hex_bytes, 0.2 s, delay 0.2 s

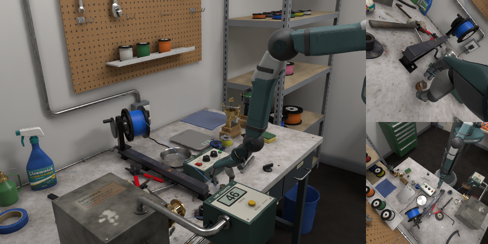R 134 712 1104, 0 100 0, -84 0 54, 43, tips 15 18 124, 21 76 125, 4 76 125. Base. Camera 1546, -1 37 93, 100 3 0

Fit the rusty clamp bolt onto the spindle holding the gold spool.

800800800800800800B2080181F8008007DC8008007D0800800800800
